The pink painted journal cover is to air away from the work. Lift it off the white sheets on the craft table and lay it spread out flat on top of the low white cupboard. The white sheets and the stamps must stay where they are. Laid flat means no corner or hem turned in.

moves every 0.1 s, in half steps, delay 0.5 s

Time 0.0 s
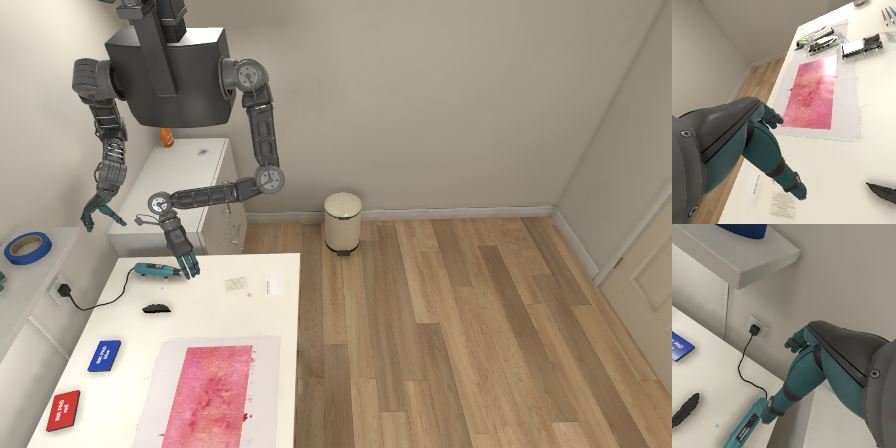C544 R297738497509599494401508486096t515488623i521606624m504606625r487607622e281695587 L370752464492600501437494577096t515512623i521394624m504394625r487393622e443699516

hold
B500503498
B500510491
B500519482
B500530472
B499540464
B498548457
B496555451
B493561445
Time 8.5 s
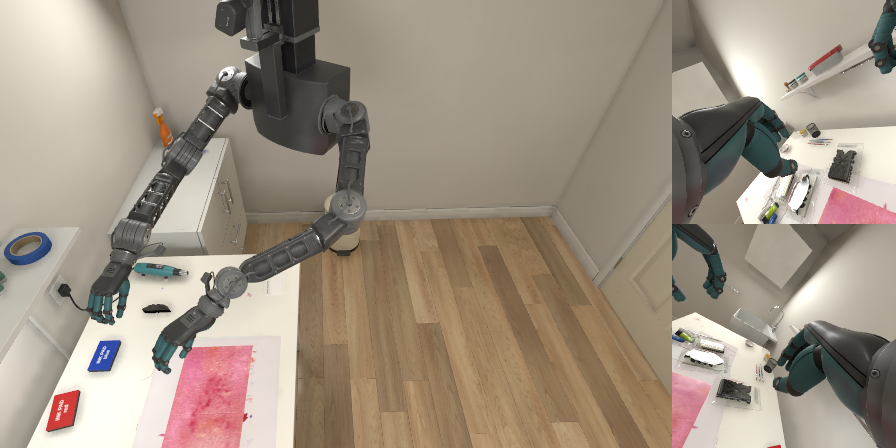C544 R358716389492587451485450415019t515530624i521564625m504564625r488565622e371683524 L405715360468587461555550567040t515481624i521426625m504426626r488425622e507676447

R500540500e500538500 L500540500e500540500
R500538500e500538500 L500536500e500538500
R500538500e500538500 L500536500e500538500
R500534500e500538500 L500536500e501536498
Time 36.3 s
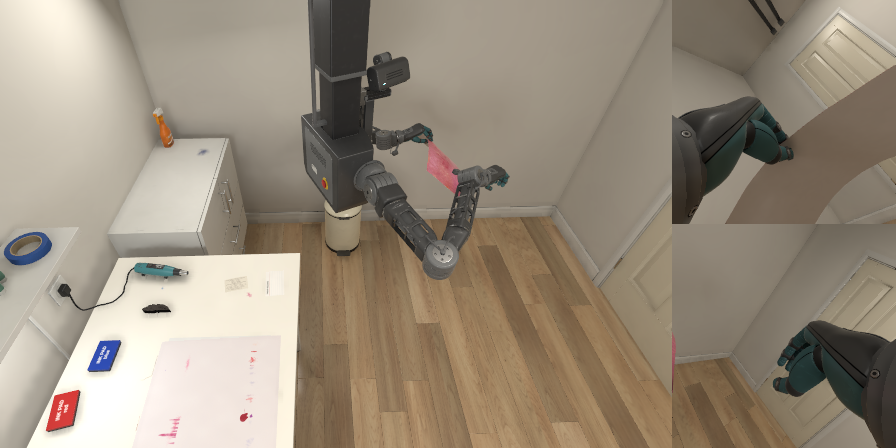C544 R655734557538588527571453552020t515529624i521564625m504564625r488565622e580725447 L607739647582552523447585494000t515463625i520451625m505449627r488453622e494744701

B508493589
B508492589
B507491588
B506491587
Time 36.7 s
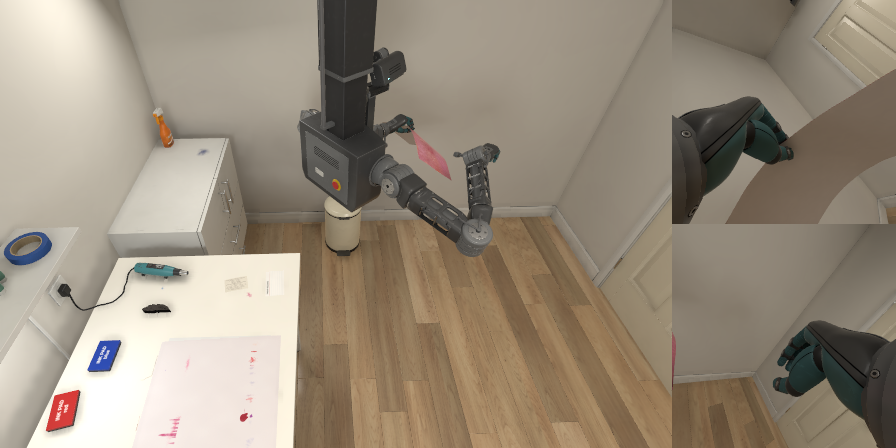C544 R657734597530588536556453568020t515529624i521564625m504564625r488565622e612725471 L588739672574552543450585481000t515463625i520451625m505449627r488453622e465744695

B506492585
B505492583
B504492580
B503492578
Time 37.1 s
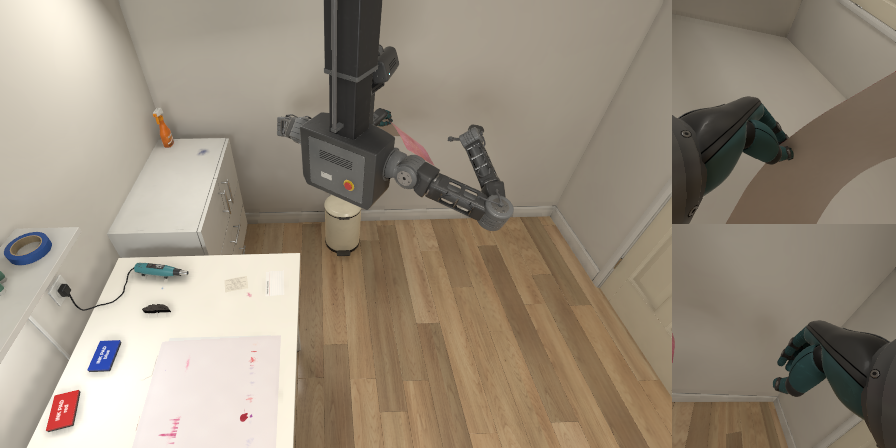C544 R649734634520588543536453580020t515529624i521564625m504564625r488565622e638725501 L563739689560552561457585469000t515463625i520451625m505449627r488453622e438744680

B503492575
B502492571
B501493567
B501494563
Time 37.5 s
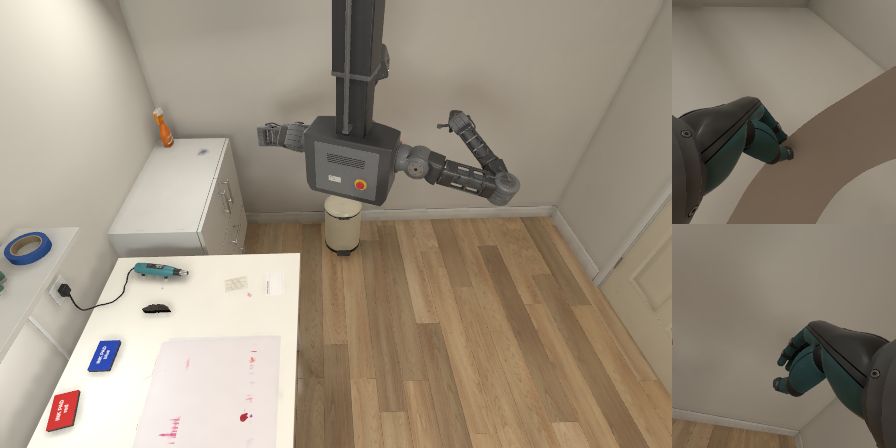C544 R633734666509588546516453587020t515529624i521564625m504564625r488565622e655725535 L536739698543552573466585460000t515462625i520451625m505449627r488453622e417744658

B501495559
B501495554
B500496549
B500496544
